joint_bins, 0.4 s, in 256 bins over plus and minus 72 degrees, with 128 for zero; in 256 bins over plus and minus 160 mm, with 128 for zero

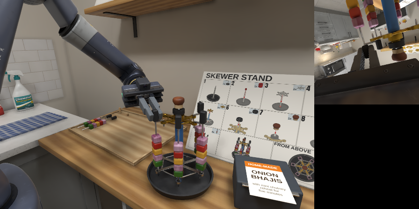R joints 6 40 90 -61 93 135, 409 -229 1118, -44 -83 -34, 88 -47 0, 13. Torso joints 579. Base. Camera 103 -505 1272, 72 63 -30, 64 -76 -5

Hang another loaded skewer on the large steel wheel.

128 128 128 128 127 128 65 128 128 128 128
